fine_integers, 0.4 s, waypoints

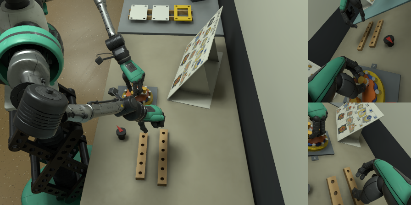R 360 -299 129, 3 1 -100, 94 35 3, 30, tips 15 24 124, 23 69 125, 6 70 125, -10 40 66, -22 39 60. L 356 -52 80, 2 -2 -100, -45 89 -3, 16, tips 14 -31 124, 24 -62 125, 6 -61 125, -9 -40 59, -21 -40 54. Base. Camera 141 -1041 1051, 21 67 -72, 95 -30 0
35962,-29924,12892,17835,25671,347,3015,1458,2397,12409,2331,6871,12488,610,6952,12524,-1027,3973,6565,-2170,3885,5981,35621,-5211,8001,-7179,30424,-438,1577,1357,-3081,12430,2406,-6244,12496,620,-6072,12469,-949,-4038,5903,-2148,-4027,5380,0,0,0

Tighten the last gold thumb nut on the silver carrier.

35902,-29911,12913,17830,25667,346,2977,1467,2380,12410,2330,6876,12486,608,6893,12519,-986,3986,6522,-2105,3956,5933,35691,-5354,7983,-19054,24688,-485,1395,1520,-3421,12382,2353,-6199,12492,620,-6267,12478,-950,-4043,6618,-2149,-3930,5995,-18,9,0
